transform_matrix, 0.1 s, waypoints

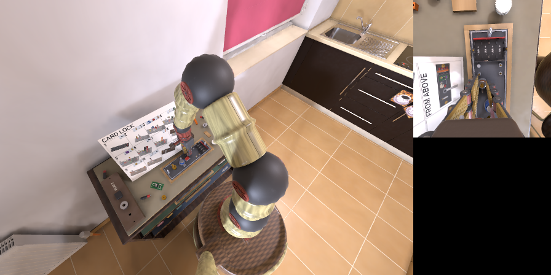R 476 41 50, 0 0 -100, -98 -22 0, 19. Base. Camera 38 158 901, 47 -26 -84, -49 -87 0
matrix: 0.220 -0.976 0.003 0.476 -0.976 -0.220 -0.004 0.041 0.004 -0.002 -1.000 0.050; gripper: 0.019
base: 0.000 0.000 0.000

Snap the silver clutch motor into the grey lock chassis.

matrix: 0.213 -0.977 0.000 0.475 -0.977 -0.213 0.003 0.041 -0.003 -0.001 -1.000 0.043; gripper: 0.010
